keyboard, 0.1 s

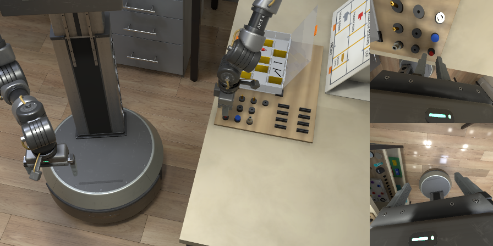R -375 1398 795, 0 100 0, -100 0 -8, 110. L 148 1493 1099, 0 100 0, -22 0 -97, 24. Base. Camera 1554, 0 82 57, 100 -1 0

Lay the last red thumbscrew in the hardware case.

L> f4
